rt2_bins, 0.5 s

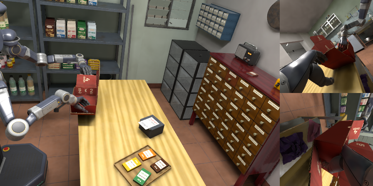R 561 -102 846, 74 -14 -66, -1 98 -22, 0, tips 15 38 124, 20 52 126, 4 49 124, -12 45 120, -27 49 110. L 565 250 907, 18 -67 -72, -19 69 -69, 63, tips 15 -8 125, 21 -86 126, 4 -86 125, -13 -86 122, -27 -86 109. Base. Camera 506 -1276 1727, 28 81 -51, 96 -24 15

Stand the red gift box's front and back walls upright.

0 128 128 128 128 128 128 255 128 128 128 128 128 128 128 128 128 128 128 128 128 128 128 123 82 153 143 133 89 82 128 128 128 128 128 128 128 128 128 128 128 128 127 126 128 128 128 128
